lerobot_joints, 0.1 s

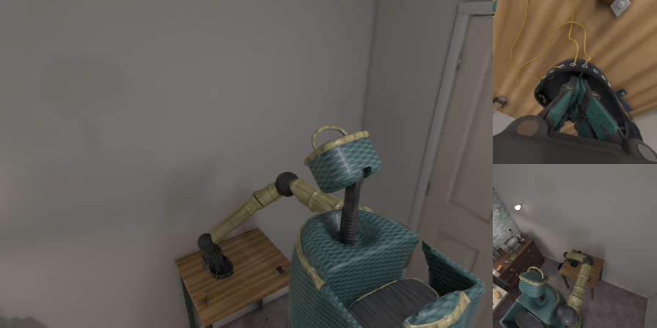R joints 92 -7 55 78 90 69 145, 718 204 100, 15 -24 -96, 86 52 0, 1. Torso joints 795. Camera -470 522 1313, 82 -35 -45, -42 -91 -5
{"j1.pos": 92.3, "j2.pos": -6.6, "j3.pos": 55.2, "j4.pos": 78.2, "j5.pos": 89.6, "j6.pos": 69.5, "j7.pos": 144.8, "grip.pos": 1, "t1.pos": 794.6}

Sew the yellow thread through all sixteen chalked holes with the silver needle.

{"j1.pos": 92.7, "j2.pos": -6.2, "j3.pos": 54.3, "j4.pos": 78.3, "j5.pos": 89.0, "j6.pos": 69.9, "j7.pos": 144.9, "grip.pos": 0, "t1.pos": 794.6}
